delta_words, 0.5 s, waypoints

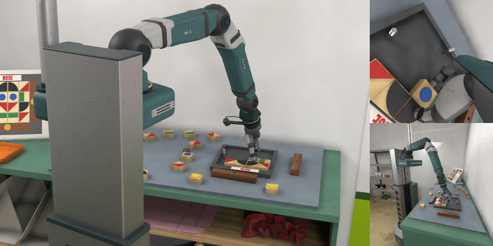R 271 774 1819, 14 93 -35, 26 31 92, 30, tips 15 16 125, 15 78 126, 7 44 74. Base. Camera 821, 1 33 94, 100 -2 0

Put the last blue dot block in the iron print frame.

R left 49 up 41 away 18 tipaway 4 cw 2 open 5t500496500i500502500m500500500 B500500500
